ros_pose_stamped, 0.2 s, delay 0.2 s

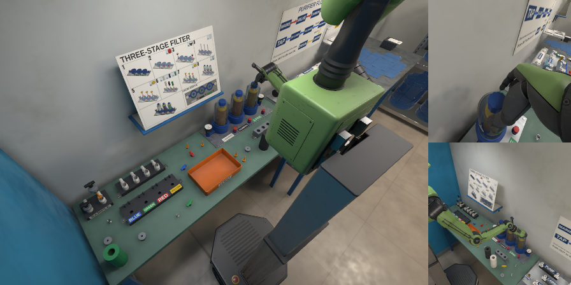R 637 -420 224, 37 17 -91, 42 -91 0, 42, tips 15 8 124, 15 86 125, 6 44 74, -10 40 66. Base. Camera -144 458 1010, 51 -39 -77, -57 -82 3
pose: {position: {x: 0.6371, y: -0.4200, z: 0.2236}, orientation: {x: -0.956, y: -0.208, z: -0.202, w: 0.045}}
gripper: {position: 0.0416}
thumb: {thumb_x: 0.0148, thumb_y: 0.0081, thumb_z: 0.1243}
index: {index_x: 0.0151, index_y: 0.0857, index_z: 0.1252}
middle: {middle_x: 0.0060, middle_y: 0.0438, middle_z: 0.0744}
ring: {ring_x: -0.0102, ring_y: 0.0402, ring_z: 0.0661}
base: {forward: 0.0000, left: 0.0000, turn_left: 0.000}

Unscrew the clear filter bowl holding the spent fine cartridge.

pose: {position: {x: 0.6371, y: -0.4202, z: 0.2164}, orientation: {x: -0.955, y: -0.212, z: -0.202, w: 0.046}}
gripper: {position: 0.0224}
thumb: {thumb_x: 0.0148, thumb_y: 0.0211, thumb_z: 0.1243}
index: {index_x: 0.0151, index_y: 0.0727, index_z: 0.1252}
middle: {middle_x: 0.0060, middle_y: 0.0439, middle_z: 0.0744}
ring: {ring_x: -0.0094, ring_y: 0.0398, ring_z: 0.0662}
base: {forward: -0.0002, left: 0.0000, turn_left: 0.000}
